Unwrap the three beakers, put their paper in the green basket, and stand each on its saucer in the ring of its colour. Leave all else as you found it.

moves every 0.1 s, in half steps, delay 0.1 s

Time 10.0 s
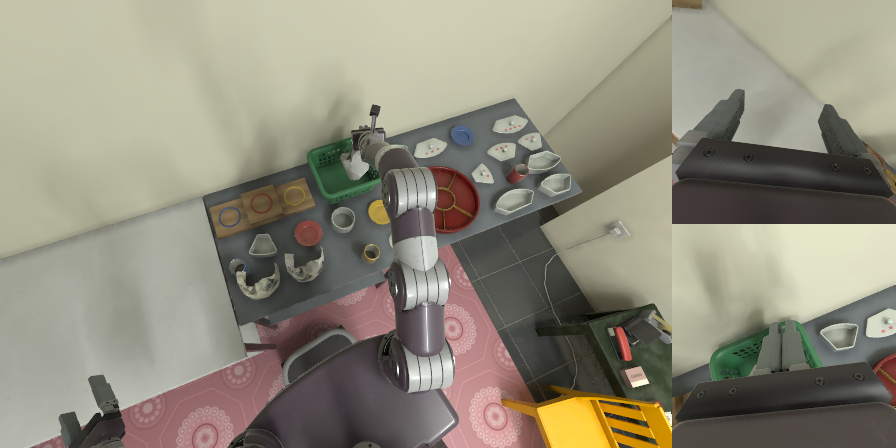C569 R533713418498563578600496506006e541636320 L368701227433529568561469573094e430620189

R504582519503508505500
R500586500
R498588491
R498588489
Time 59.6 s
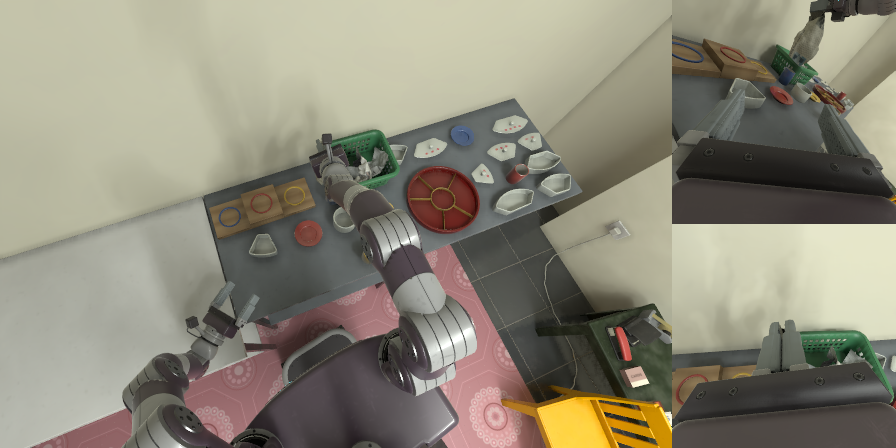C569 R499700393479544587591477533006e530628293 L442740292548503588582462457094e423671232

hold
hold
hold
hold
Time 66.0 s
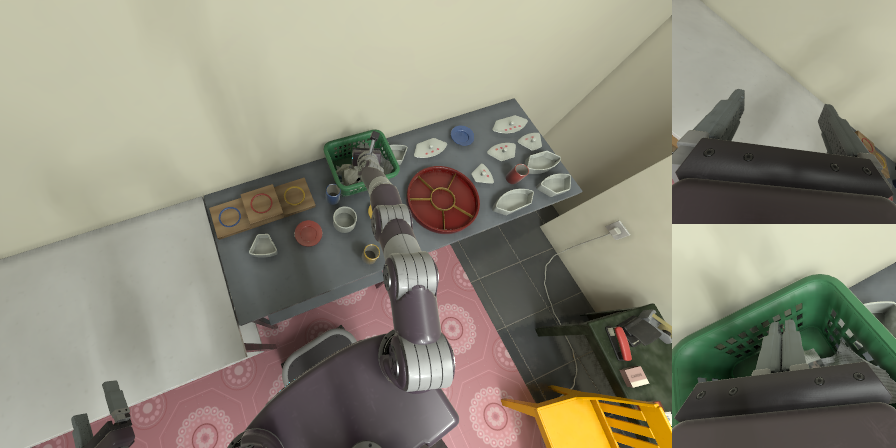C569 R537749424500558581600500500006e542676320 L374704224439527574567467567094e429623185

hold
hold
hold
hold
R500498498
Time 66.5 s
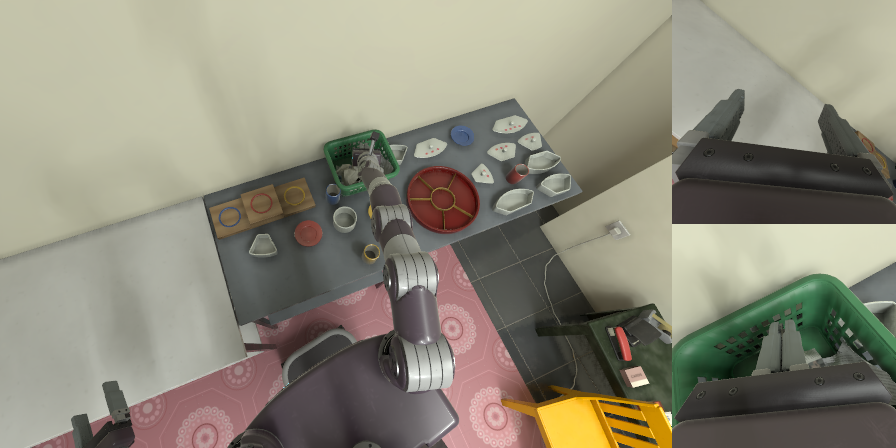C569 R537749424500558581600500500006e542676320 L374705224439527574567467567094e429623185

hold
hold
hold
hold
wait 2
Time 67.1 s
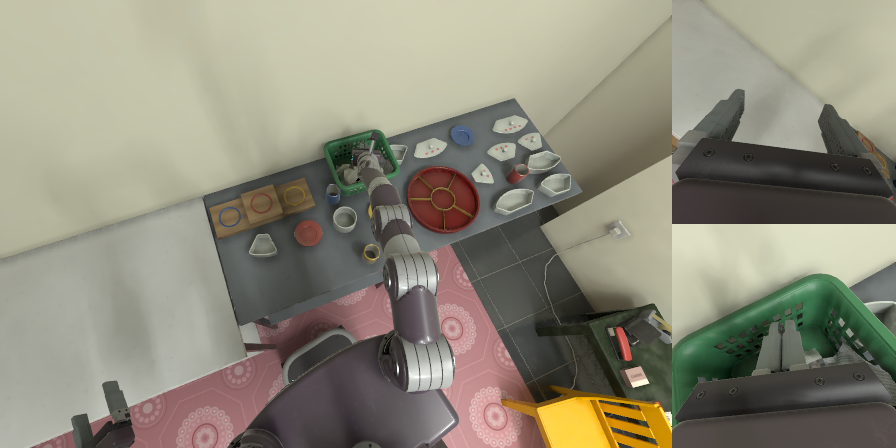C569 R537749424500558581600500500006e542676320 L374705224439527574567467567094e429623185

hold
hold
hold
hold
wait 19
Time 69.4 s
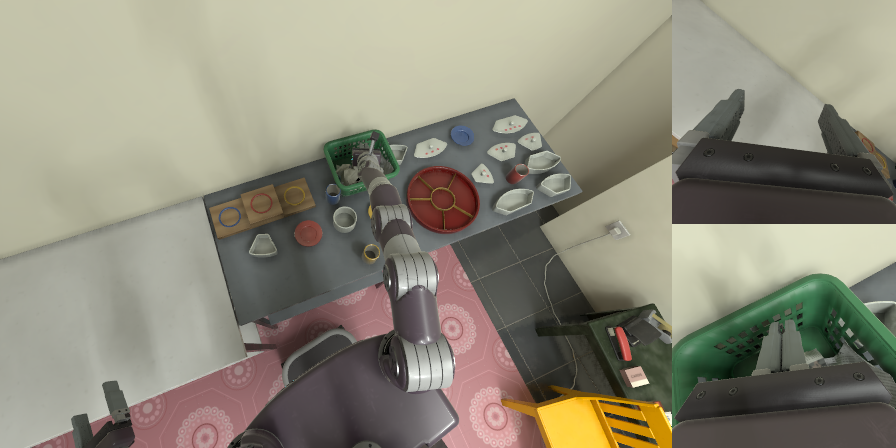C569 R537749424500558581600500500006e542676320 L374705224439527574567467567094e429623185

hold
hold
hold
hold
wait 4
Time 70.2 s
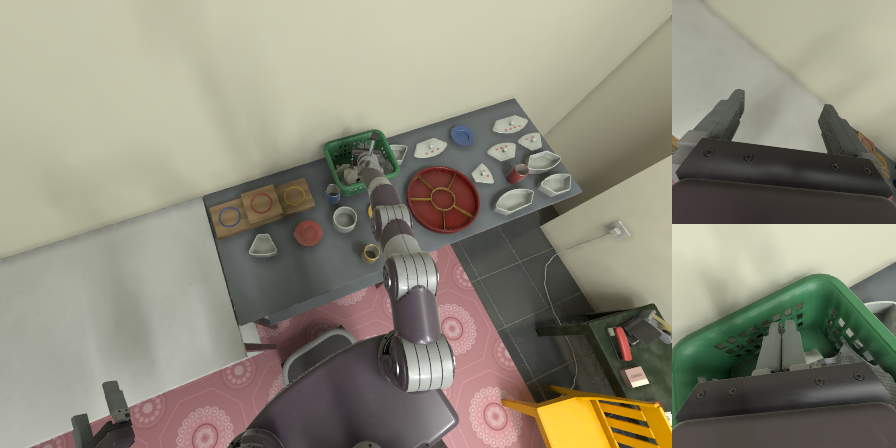C569 R537749424500558581600500500006e542676320 L374705224439527574567467567094e429623185

hold
R500498498500502500532
hold
hold
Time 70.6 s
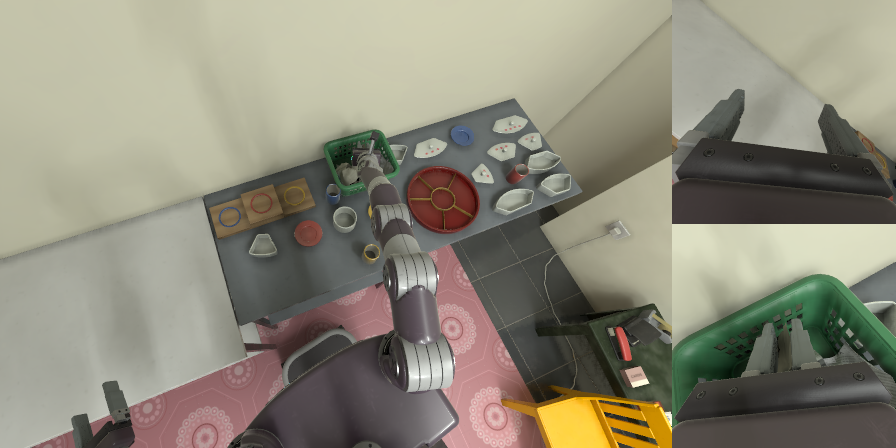C569 R537749424501558581600500499038e542676320 L374705224439527574567467567094e429623185

hold
R501488496
R502458490
R500426484500500498500
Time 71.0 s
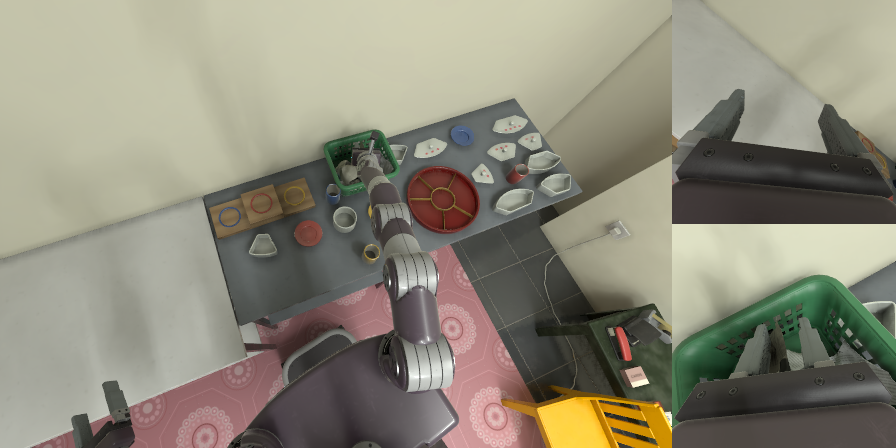C569 R537745423501558581600500499038e542672319 L374705224439527574567467567094e429623185

R499408477499498494500
R498406473498494489500 L501500496
R494432470499488479500
R492460472498482473500
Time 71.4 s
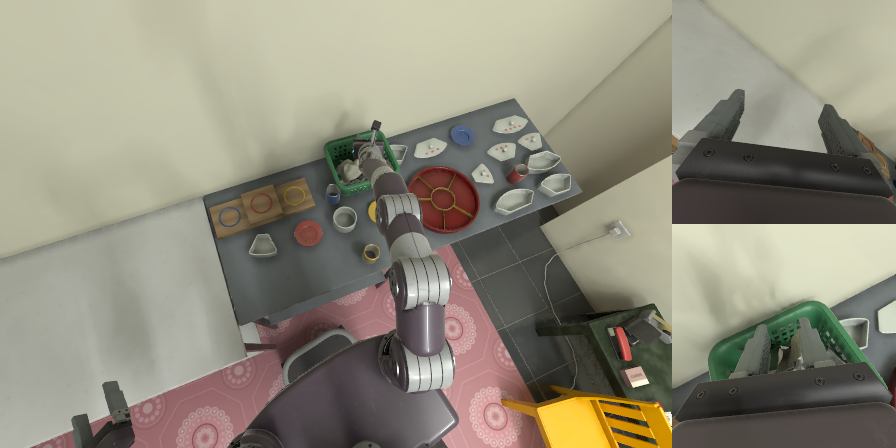C569 R536727418502558581600491504038e541652316 L374705224439527574567467567094e429623185

R490476473497480469500
R490482471499480469500
R489486467501478469500
R486490462500476471500
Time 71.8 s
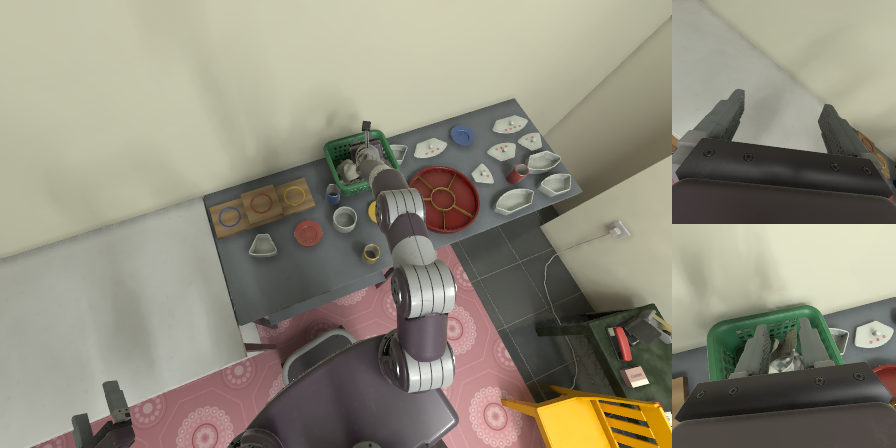C569 R533723412503558582593469519038e539644313 L374705224439527574567467567094e429623185

R481496455498476473500e491470486 Le502500500
R478500450500476473500
R475504445502472474500
R473510439501472476500
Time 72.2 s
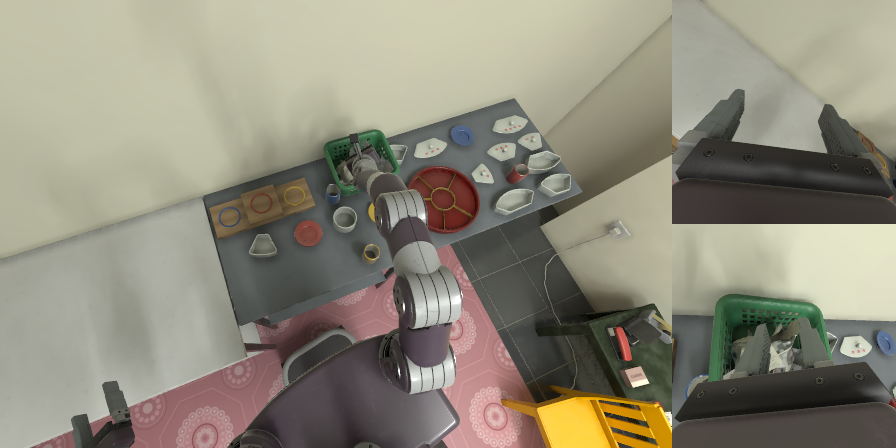C569 R529723401498557582579451536038e538638308 L374705224439527574567467567094e429624185

R470510434501472478500
R466512431502470480500
R465516427504468480500
R464518422504468480500
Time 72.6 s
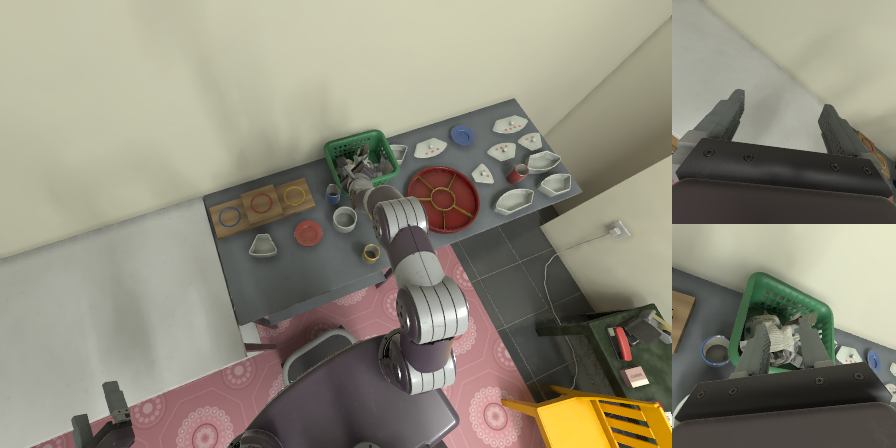C569 R522726386489556582560438550038e536635303 L374705224439527574567467567094e429623185

R464520422504468480500
R463522420504468480500
R463526420506468481500
R464528422506468483500
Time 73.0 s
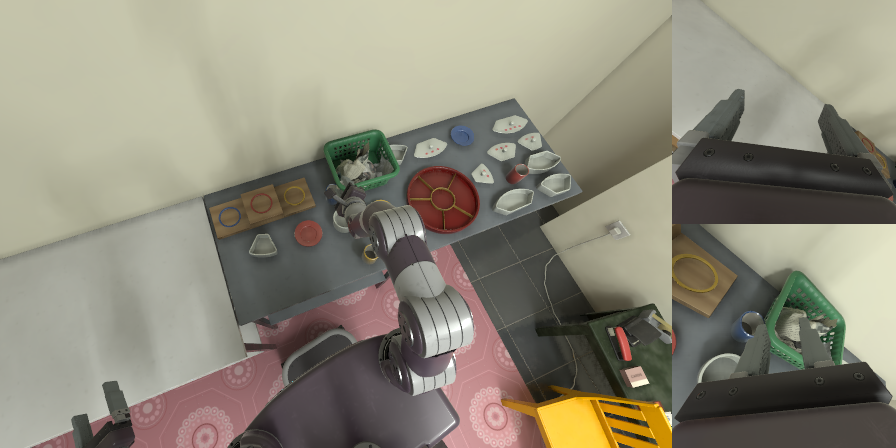C569 R514731369478555580537429559038e533635298 L374705224439527574567467567094e429623185

R464530424506468483500
R466534425508470481500
R468538425511470480500
R469542429511470480500
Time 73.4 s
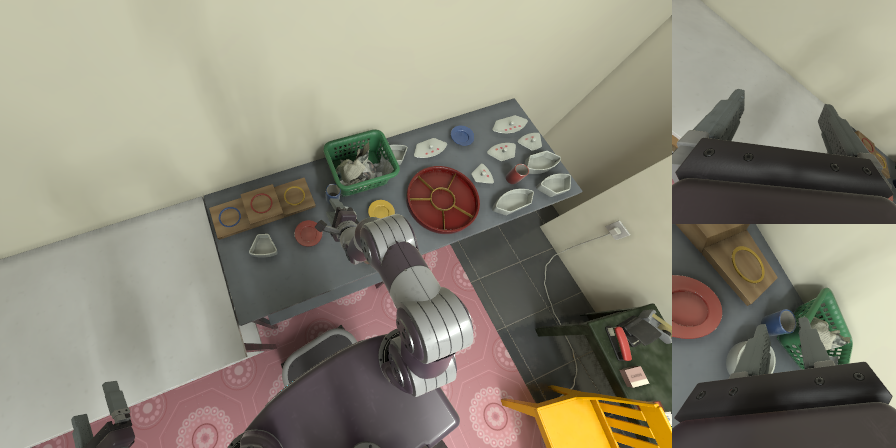C569 R506738352468554578512421560038e529639295 L374705224439527574567467567094e429623185

R470548434511470480500
R470554434511472480500
R473558437513472480500 Le494498499
R476558441513474480500
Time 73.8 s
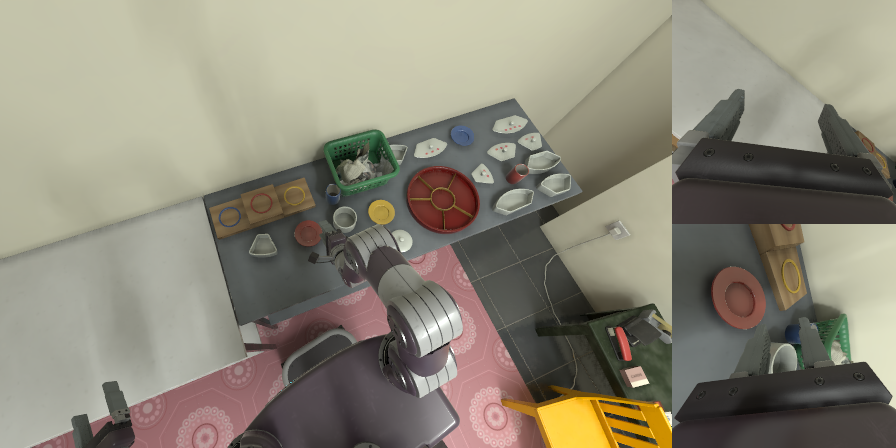C569 R499750338460553575487416553038e524650293 L374705224439527574567467567094e429623185

R479552448510478484500
R484538462507482487500
R495520478
hold
